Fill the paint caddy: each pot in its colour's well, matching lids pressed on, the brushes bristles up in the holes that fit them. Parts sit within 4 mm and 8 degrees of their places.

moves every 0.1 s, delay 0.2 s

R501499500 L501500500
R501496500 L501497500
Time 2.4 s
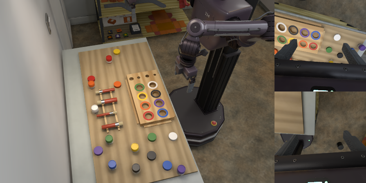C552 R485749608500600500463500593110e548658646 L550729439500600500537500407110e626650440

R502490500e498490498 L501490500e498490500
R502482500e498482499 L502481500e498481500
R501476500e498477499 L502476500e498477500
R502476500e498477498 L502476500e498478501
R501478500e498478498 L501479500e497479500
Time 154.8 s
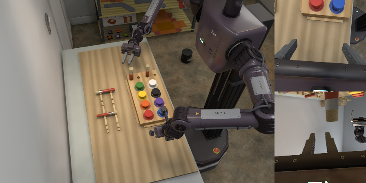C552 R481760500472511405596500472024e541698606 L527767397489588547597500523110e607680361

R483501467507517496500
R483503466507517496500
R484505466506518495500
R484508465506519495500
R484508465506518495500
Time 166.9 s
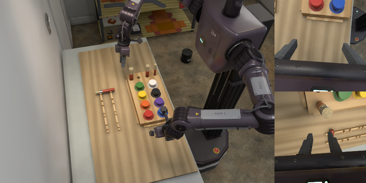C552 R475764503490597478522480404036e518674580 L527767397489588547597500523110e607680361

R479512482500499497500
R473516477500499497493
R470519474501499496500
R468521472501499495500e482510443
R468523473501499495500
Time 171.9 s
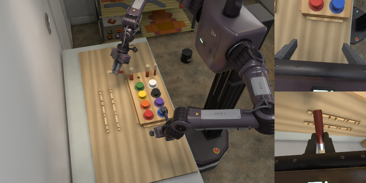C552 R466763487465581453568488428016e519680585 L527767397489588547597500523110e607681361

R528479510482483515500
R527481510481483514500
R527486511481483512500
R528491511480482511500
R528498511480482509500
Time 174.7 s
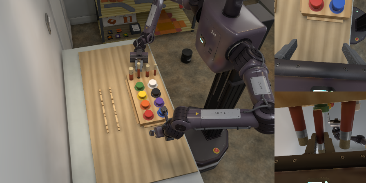C552 R499773499497501400600499497016e535707600 L527767397489588547597500523110e607680361

R501514500
R501512501
R501507501500500501510
R501503500500500501509
hold
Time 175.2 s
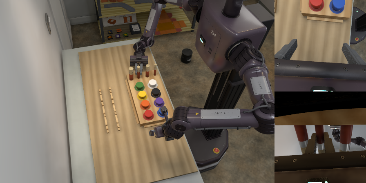C552 R499780499497501400600499497016e534712597 L527767397489588547597500523110e607680361

hold
hold
hold
R501498501
R501494507
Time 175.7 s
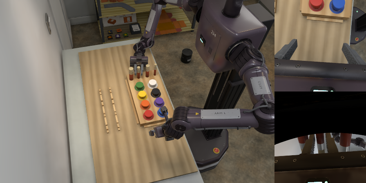C552 R499781499497501400600500497025e533713596 L527767397489588547597500523110e607680361

R501489514
R501487517
R500486517501498500500
R496487514503495500500
R492488510505492500500
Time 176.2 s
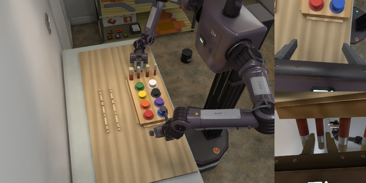C552 R499777504497501400600500497025e536709600 L527767397489588547597500523110e607680361

R488488508507489500500
R484487508509487501500
R482486509509485501500
R481485509509485502500
R480485508509487502500
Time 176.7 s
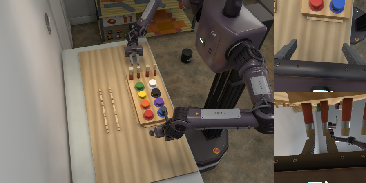C552 R493771510513512402599500513025e536700602 L527767397489588547597500523110e607680361

R481486507507489502540
R485488507505493502540
R489490505503496502540
R495494503501498501540
R500498501500499500540
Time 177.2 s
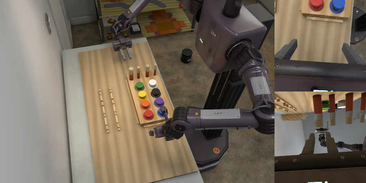C552 R483764514533525409594500534025e528693596 L527767397489588547597500523110e607681361

R502500500500500500540
R501499500500500500540
R501499500500500500540
R501499500500500500540
R501499500500501500526
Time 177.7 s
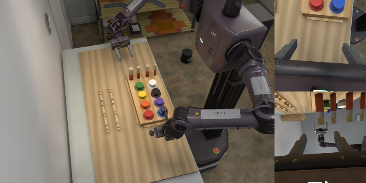C552 R481763515535527410593500536065e527692595 L527767397489588547597500523110e607681361

hold
R502499500500500500500
hold
hold
hold
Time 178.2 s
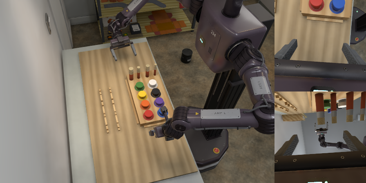C552 R481762515534527410593500536110e527692595 L527767397489588547597500523110e607681361

hold
hold
hold
hold
hold
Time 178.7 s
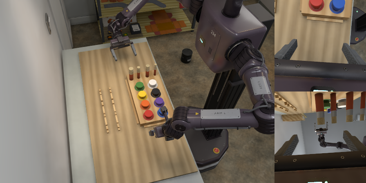C552 R481762515535527410593500536110e527692595 L527767397489588547597500523110e607681361

hold
hold
hold
hold
hold
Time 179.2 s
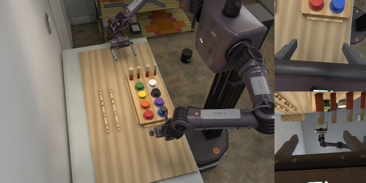C552 R481762515535527410593500536110e527692595 L527767397489588547597500523110e607681361

done
